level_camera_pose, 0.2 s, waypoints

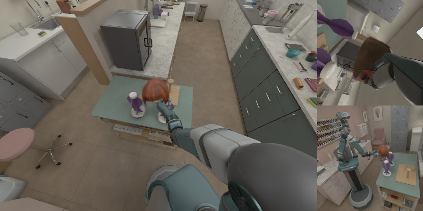R 49 503 368, 31 21 93, -89 -27 36, 1, tips 13 37 124, 21 51 125, 4 56 126. Base. Head 63 57. Camera 891, 0 84 54, 100 0 0
R512626342531521593411473536001t500500500i500500500m500500500 B500500500 E500500

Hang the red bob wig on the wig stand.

R512626342531521593411472536000t509515495i499494498m500489494 B500500475
